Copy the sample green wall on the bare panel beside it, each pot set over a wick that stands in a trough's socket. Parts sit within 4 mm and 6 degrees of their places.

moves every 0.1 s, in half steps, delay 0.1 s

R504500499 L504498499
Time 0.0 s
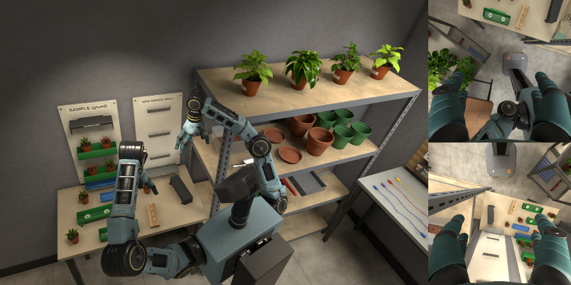C541 R500700476500600500420500440112t519434631i519566631m481566631r481434631e566682464 L455709410500600500580500560111t519566631i519434631m481434631r481566631e464688342

R504498499
R501492494501498504500
R498480489504496511500
R494464480509494518500e510496500
R492444470513490527500e514494501
R490422459517488538500e520492502
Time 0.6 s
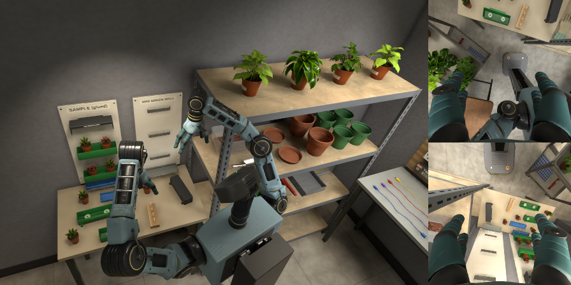C541 R499696475494600502421497438112t519434631i519566631m481566631r481434631e567682464 L455708410500600500580500560111t519566631i519434631m481434631r481566631e464688342

R491398451519486549500e527490499
R499374443518486561500e535486499
R511348435518486571500e541486498
R528324430514486580500e547486499
R551300427512486590500e553486500
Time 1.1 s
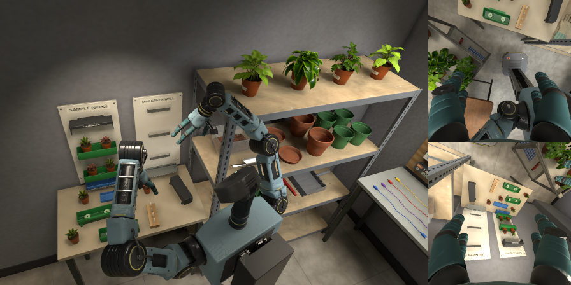C541 R497674465459590512432479430112t519434631i519566631m481566631r481434631e572680463 L455708410500600500580500560111t519566631i519434631m481434631r481566631e464688342

R580284428507486597500e558486504
R611274435502488602500e562488506
R644272443495488605500e564492509
R672278455489488604500e563494511
R692294469484488601500e561498512
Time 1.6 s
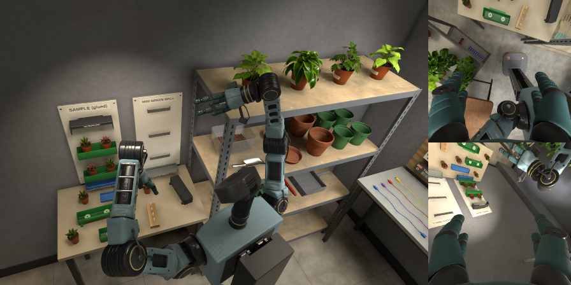C541 R513631452412547509463445425112t519434631i519566631m481566631r481434631e583677463 L456708410500600500580500560111t519566631i519434631m481434631r481566631e464688342

R705316484481486596500e558500514
R707342497478486587500e554504515 L502500500
R698370507478488579500e548506514
R678398516478488567500e540506514
R651424518481490553500e530506512
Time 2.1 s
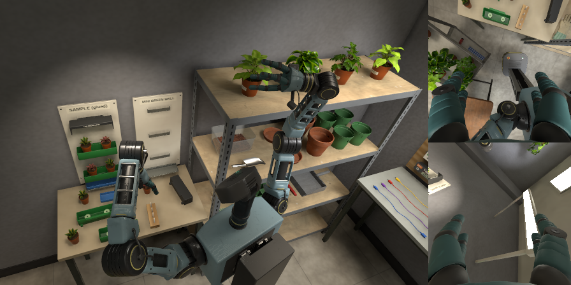C541 R551597450401490498508426433112t519434631i519566631m481566631r481434631e594677465 L456708410500600500580500560111t519566631i519434631m481434631r481566631e464688342

R617446517486492540500e522504511
R579466512491494527500e514504509
R544482505495498515500e507504506
Re502504502
hold
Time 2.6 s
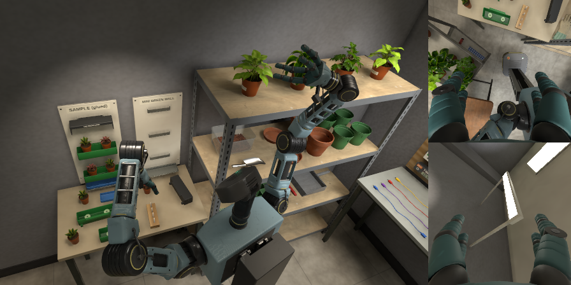C541 R570588453405468495528425440112t519434631i519566631m481566631r481434631e599677467 L456708410500600500580500560111t519566631i519434631m481434631r481566631e464688342

hold
hold
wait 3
R503500495
hold
hold
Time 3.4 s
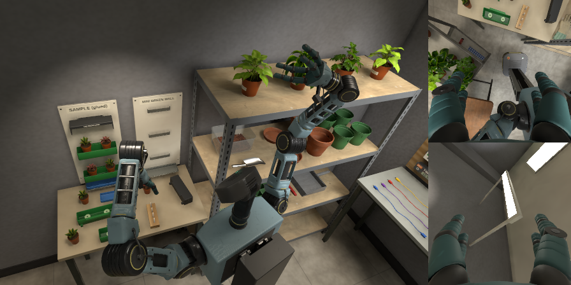C541 R570588453406467496528425440112t519434631i519566631m481566631r481434631e599677467 L456708410500600500580500560111t519566631i519434631m481434631r481566631e464688342

hold
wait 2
L497500495502496500500
L484502491504486501500
L465506481508470500500
L443512468513452496500e495526462
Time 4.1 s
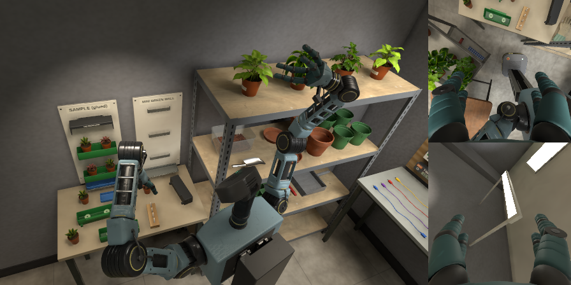C541 R570588453406467496528425440112t519434631i519566631m481566631r481434631e599677466 L454709410500600501578500563111t519566631i519434631m481434631r481566631e464688342

L419522455520432494500e492538447
L401536445522416490500e490552437
L386552438525402487500e485566432
L379574435524394480500e479582431
L376598438524388472500e472594437
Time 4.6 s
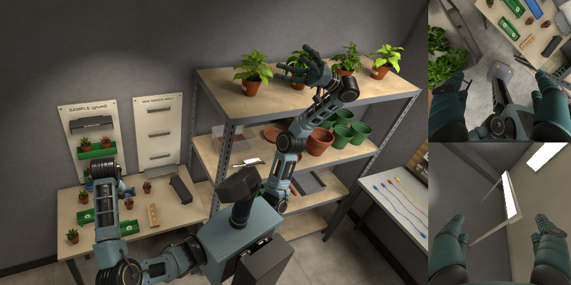C541 R570588453406467496528425440112t519434631i519566631m481566631r481434631e599677466 L437715401502599515538485591111t519566631i519434631m481434631r481566631e462696332

L381622452519386465500e466608444
L394646470516388460500e461614460
L409662498511394457500e456616477
L429672527504402458500e450614496
L452672556498412459500e443608517
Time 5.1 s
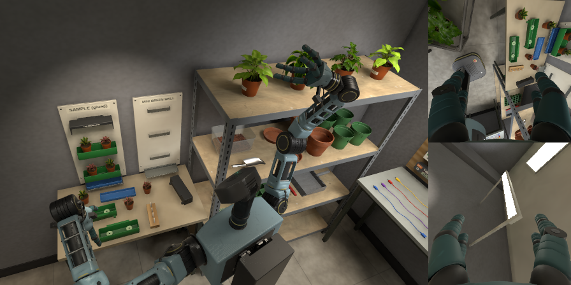C541 R570588452405468496528425440112t519434631i519566631m481566631r481434631e599677466 L415740394509594533461473588111t519566631i519434631m481434631r481566631e455716322

L476664579491422462500e442598533
L497652595488434467500e441582547
L512634604485442474500e446566556
L524616605485452483500
L528596595484460489500
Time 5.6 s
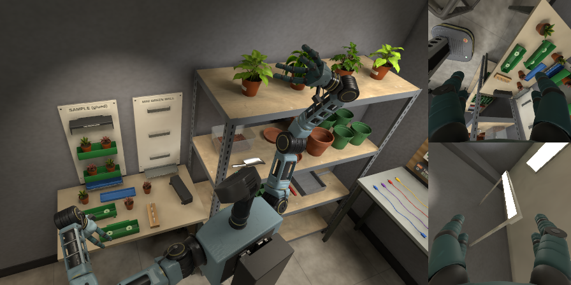C541 R570588453405468496528425440112t519434631i519566631m481566631r481434631e599677466 L411770409515593533420492559111t519566631i519434631m481434631r481566631e444735327

L530578584485466493500e465530554
Re499500504 L527560569488474498500e472514549
L524544554492480500500
L517528536493486503500
L512516521
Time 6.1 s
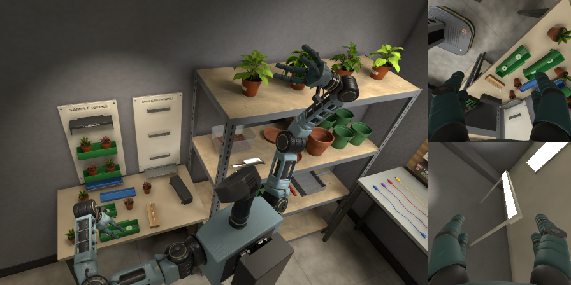C541 R570588453406468496528425440112t519434631i519566631m481566631r481434631e599677467 L415784424513595528409500542111t519566631i519434631m481434631r481566631e438741338

hold
L504502503
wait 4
L504496499
hold
hold
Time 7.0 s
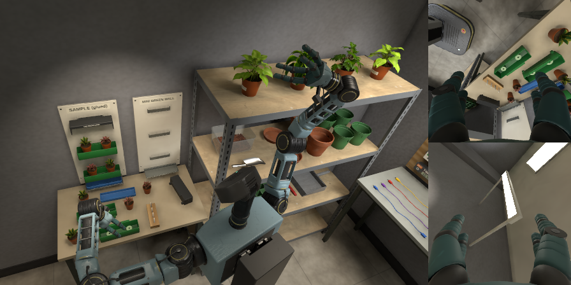C541 R570588453406467496528425440112t519434631i519566631m481566631r481434631e599677467 L416786426512596527408500540111t519566631i519434631m481434631r481566631e437741340

hold
hold
B501501497
B502502490
B505504478
B508506466
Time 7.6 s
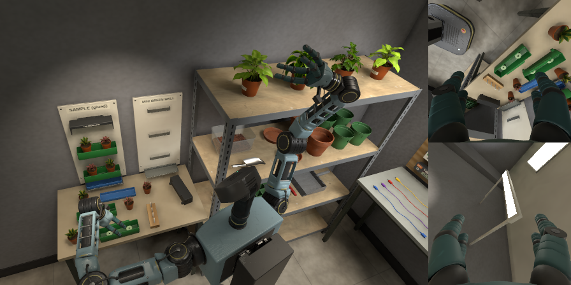C541 R571588452405467498527425440112t519434631i519566631m481566631r481434631e599677466 L416786429512596527409500541111t519566631i519434631m481434631r481566631e435741341

B512509455
B514511446
B516512438
B517513431
B519514425
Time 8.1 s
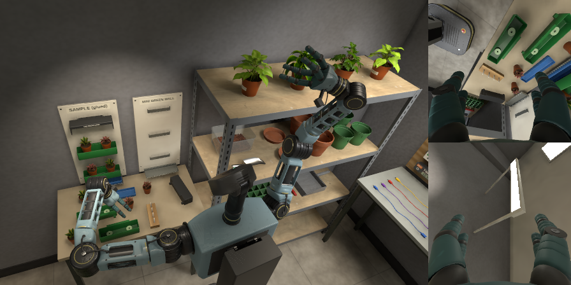C541 R573588452407468515515425435112t519434631i519566631m481566631r481434631e604677460 L418786457517596524418500558111t519566631i519434631m481434631r481566631e422741365

B520515421
B521515419
B521515419
B520514421
B519514425
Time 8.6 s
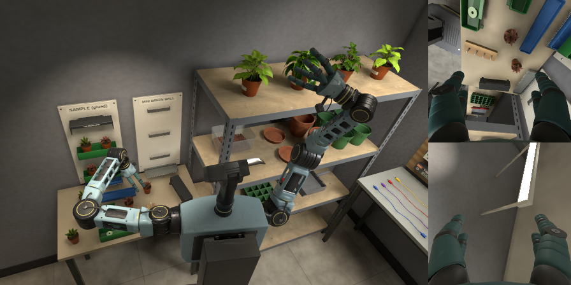C541 R578588449415468542496425434112t519434631i519566631m481566631r481434631e610677449 L430786499523596518438500579111t519566631i519434631m481434631r481566631e408741409

B518513430
B516512437
B514510445
B511509455
B509507465
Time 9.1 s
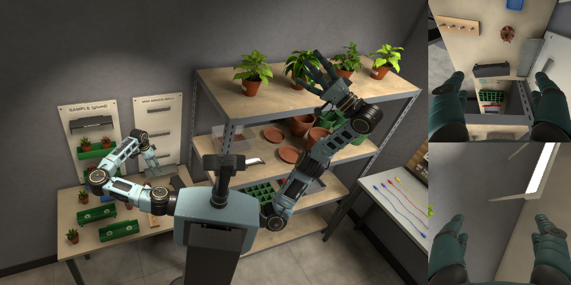C541 R581588446427468560481425437112t519434631i519566631m481566631r481434631e612677437 L449786529527596512458500591111t519566631i519434631m481434631r481566631e407741449

B506505477
B503502489
hold
hold
L484504489500500502500t500492500i500508500m500508500r500492500
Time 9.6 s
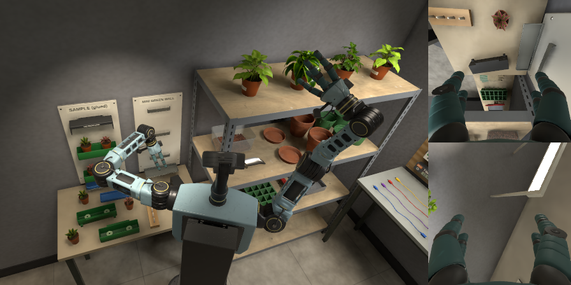C541 R582588445431468564477425438112t519434631i519566631m481566631r481434631e612677434 L455786536527596511464500593111t519566631i519434631m481434631r481566631e408741460

L461512482t500488500i500512500m500512500r500488500
L426522471499500506500t500489500i500512500m500512500r500488500
L402528460498500508500t500489500i500511500m500511500r500489500
L383532452496500509500t500489500i500511500m500511500r500489500
L376532448496500509500t500489500i500511500m500511500r500489500
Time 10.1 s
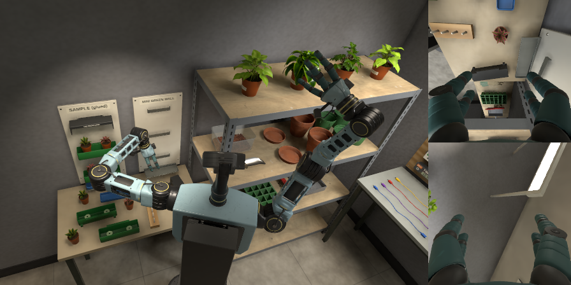C541 R582588445431468564477425438112t519434631i519566631m481566631r481434631e612677434 L444789531525596510464500593085t519550631i519449631m481449631r481551631e406740454

L374532448496500511500t500489500i500511500m500511500r500489500
L374532448495500513500t500489500i500511500m500511500r500489500
L374530448495502513500t500489500i500511500m500511500r500489500
L372528448495502515500t500488500i500511500m500511500r500489500
L372526446495500515500t500488500i500512500m500512500r500488500e498494461
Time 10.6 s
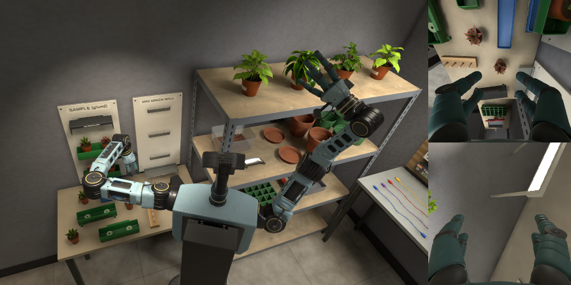C541 R582588445431468564477425438112t519434631i519566631m481566631r481434631e612677434 L419796521518598507464500593051t519533631i519465632m481465632r481535632e404738442

L372526446495500515500t500487500i500512500m500512500r500488500e499498465
L382528450495500513500t500492500i500513500m500513500r500487500
L395534454496500511500t500494499i500506499m500506499r500494499
L426548465496500511500i500506499m500506499r500494499
L458564477496500511500t500496499i500506498m500506498r500494498
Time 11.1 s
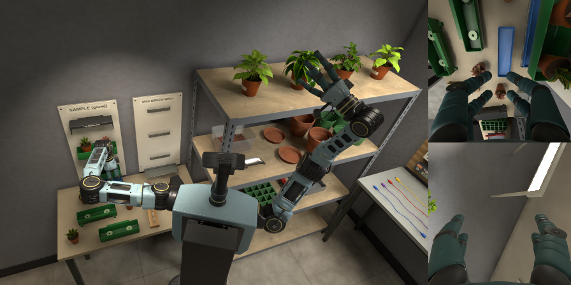C541 R582588445431468564477425438112t519434631i519566631m481566631r481434631e612677434 L395802512510599504464500593022t519518631i519480631m481480631r481520631e404737435

L490588490496500511500t500490497i500515495m500515495r500485495
L513610496498500512500t500497500i500505499m500505499r500495499
L526626501498500512500t500492497i500513495m500513495r500487495
L532630502498500510500t500505502i500494503m500494503r500506503
L530614502498502508500
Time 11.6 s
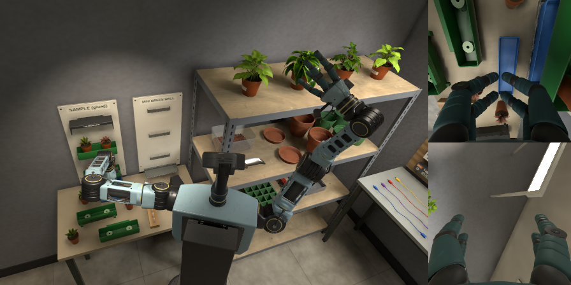C541 R582588445431468564477425438112t519434631i519566631m481566631r481434631e612677434 L394821510503600501464500593001t519509629i519493627m481493627r481508627e404738439

L525590499499502506500
L517556497
L509528498
hold
hold
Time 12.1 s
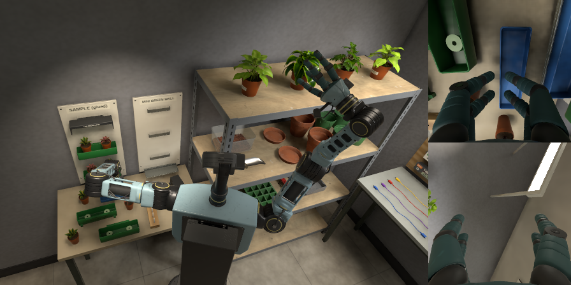C541 R582588445431468564477425438112t519434631i519566631m481566631r481434631e612677434 L397836511500600500465500594015t519516631i519484631m481484631r481516631e404741446

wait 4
L502496500
hold
hold
hold
L504514501500498500500
L506530501
L508546502
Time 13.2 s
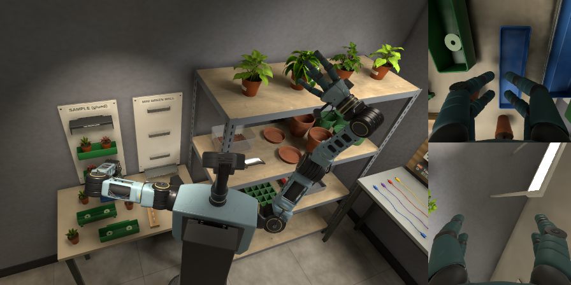C541 R582588445431468564477425438112t519434631i519566631m481566631r481434631e612677434 L397836511500600500465500594015t519516631i519484631m481484631r481516631e404741446

L508552502t500495500i500505500m500505500r500495500
L504552499500500502500
L502546498t500494500i500506500m500506500r500494500
L501530496t500494500i500506500m500506500r500494500
Lt500495500i500506500m500506500r500494500
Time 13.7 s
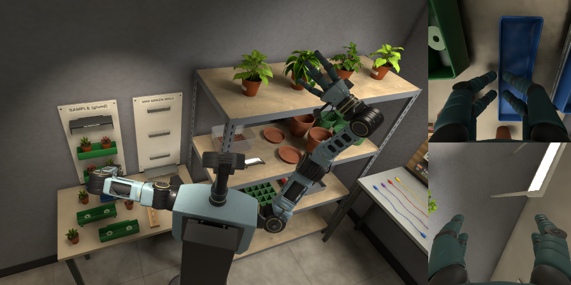C541 R582588445431468564477425438112t519434631i519566631m481566631r481434631e612677434 L398846512500600500465500594006t519511631i519488631m481488631r481512631e405744451

L502504498t500495500i500506500m500506500r500494500
Lt500494497i500509496m500510496r500491496
Lt500483490i500525484m500526484r500475484
Lt500474481i500537469m500538469r500463469
Lt500472480i500539466m500539466r500461467
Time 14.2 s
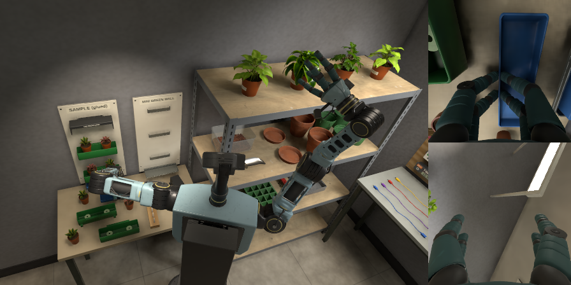C541 R582588445431467564477425438112t519434631i519566631m481566631r481434631e612677434 L398848511500600500465500594000t519507631i519493631m481493631r481507631e406745452

Lt500473481i500538467
L500494498r500462468
L502476498
L504450503
L511416516
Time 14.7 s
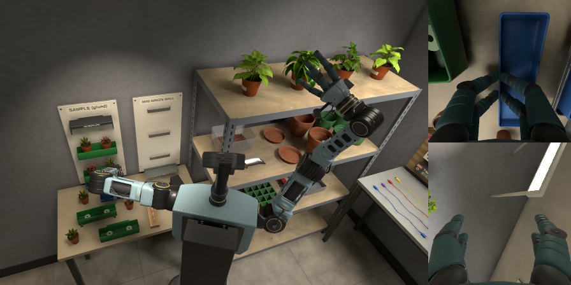C541 R582588445431468564477425438112t519434631i519566631m481566631r481434631e612677434 L398847511500600500465500594000t519506630i519494631m481494631r481506631e406745452

L525390529500498500500
L549384542
L573394551
L599420555
L619446559
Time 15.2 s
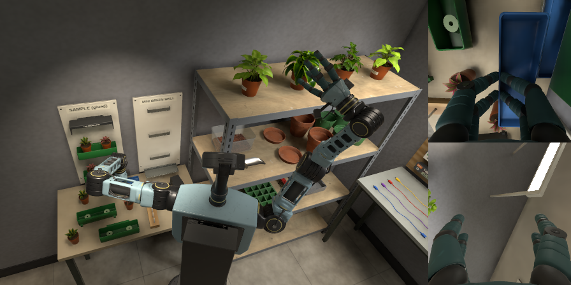C541 R582588445431467564477425438112t519434631i519566631m481566631r481434631e612677434 L406827519500600500464500593000t519506630i519494631m481494631r481506631e405741448

L628474565500498500500
L629494571e525524580
L625510578502498500500e536526595
L620518585e548524606
L614524594e560530608
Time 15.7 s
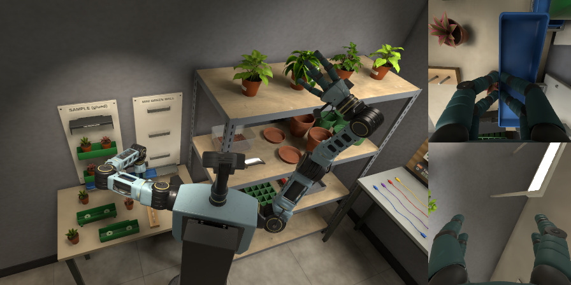C541 R582588445431467564477425438112t519434631i519566631m481566631r481434631e613677434 L430824532499600500463500593000t519506630i519494631m481494631r481506631e408745461

L606528601502498500500e574532611
L599530606
L593532606
L579528593
L562522576
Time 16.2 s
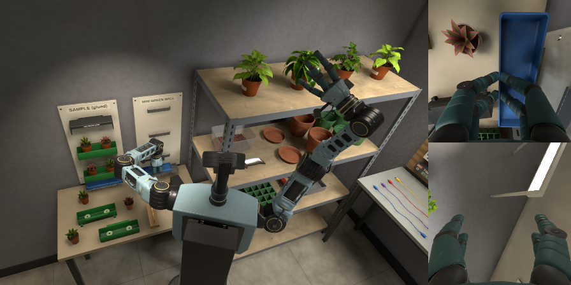C541 R582588445431468564477425438112t519434631i519566631m481566631r481434631e613677434 L449830553499600499462500592000t519506630i519494631m481494631r481506631e423751483

L540514547
Lt500474482
L507502507
hold
hold
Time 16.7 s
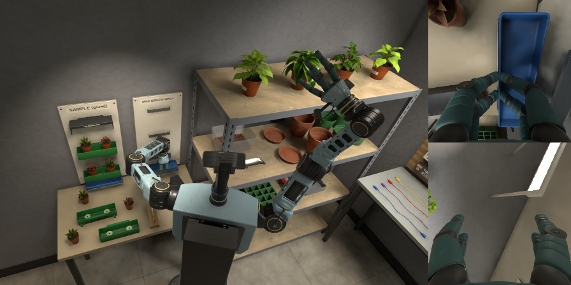C541 R582588445431467564477425438112t519434631i519566631m481566631r481434631e613677434 L456833561499600500462500592000t519506630i519494631m481494631r481506631e433755491

hold
L500504498498500498500
L501508496495500495500
L501514496
L501516496
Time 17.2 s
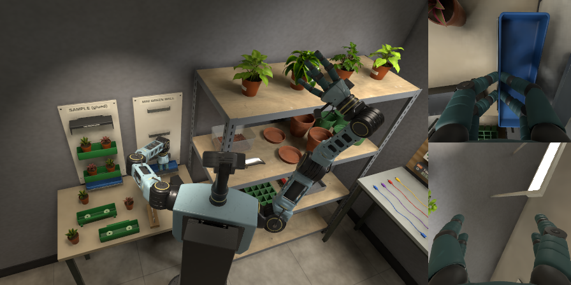C541 R582588445431467564477425438112t519434631i519566631m481566631r481434631e613677434 L456833561500600499462501592000t519506630i519494631m481494631r481506631e434755492

L501518496
L501516496
L500514500
L497512504
L497512504
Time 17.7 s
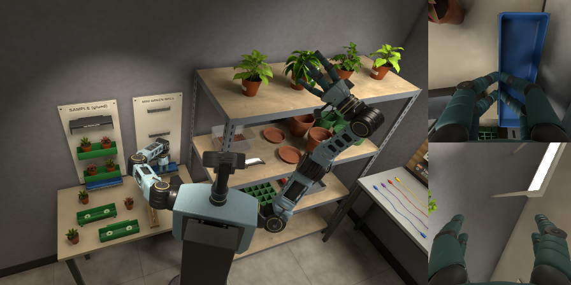C541 R582588445431467564477425438112t519434631i519566631m481566631r481434631e613677434 L456837561502600498462503592000t519506630i519494631m481494631r481506631e435757492

L498512500
L500512498
L501510496
hold
hold
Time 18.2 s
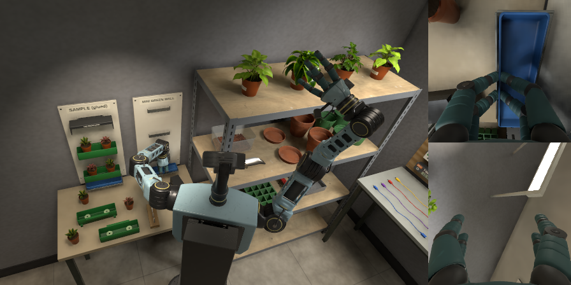C541 R582588445431467564477425438112t519434631i519566631m481566631r481434631e613677434 L455840562501600498462503592000t519506630i519494631m481494631r481506631e437758493

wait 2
Lt500486493i500522487m500523486r500478487
L500496498t500501500i500501500m500501500r500501500
Lt500502500i500498500m500498500r500502500
Lt500504500i500496500m500496500r500503500
Lt500507499i500492499m500492499r500507499
Lt500508500i500492499m500492499r500508499
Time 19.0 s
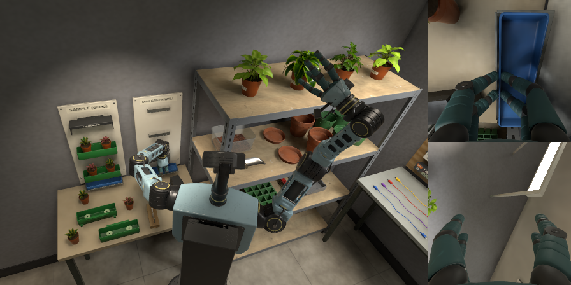C541 R582588445431467564477425438112t519434631i519566631m481566631r481434631e613677434 L455840562501600498462502592002t519509630i519491631m481491631r481509631e437758493

Lt500505501i500495500m500495500r500506500
hold
hold
hold
hold
L501500496
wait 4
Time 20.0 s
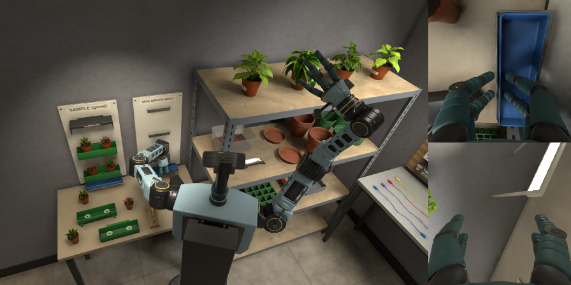C541 R582588445431467564477425438112t519434631i519566631m481566631r481434631e613677434 L455840561501600498462502592016t519516631i519484631m481484631r481516631e437758493

R501496496
R501490496e500490500 Le507492506
R501480496e500482500 Le513488505
R501470496e501472504 Le517486507
R501462496e501464504 Le521484506
R501456496e501456504 L500500498500500500500e527480507
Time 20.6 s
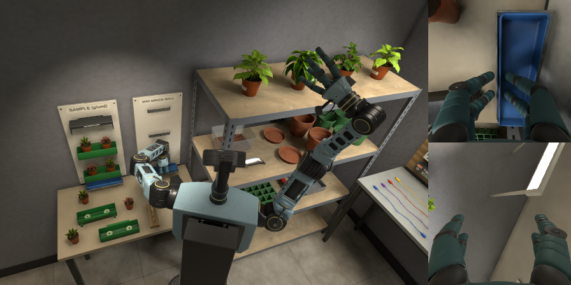C541 R582585445431467564477425438112t519434631i519566631m481566631r481434631e612675434 L455840561501600498462503592016t519516631i519484631m481484631r481516631e438757493

R501450496e501452504 Le531476508
R501446496e502448502 Le535476507
R501444496e502446502 Le540476506
R501444496e502446502 Le544476507
R501446496e501446504 Le546478505
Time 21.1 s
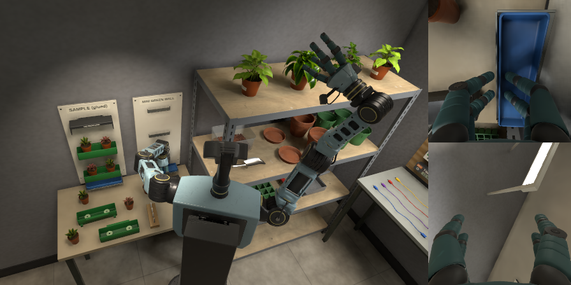C541 R582575445431468564477425438112t519434631i519566631m481566631r481434631e612665434 L455840561502600497462503592016t519516631i519484631m481484631r481516631e443752494

R501450496e499450504 Le550480506
R501456496e499456504 Le550484504
R501462496e500462502 Le548486504
R501470496e502470502 L500496498e544490503
R501478496e502480502 L501496496e534494503
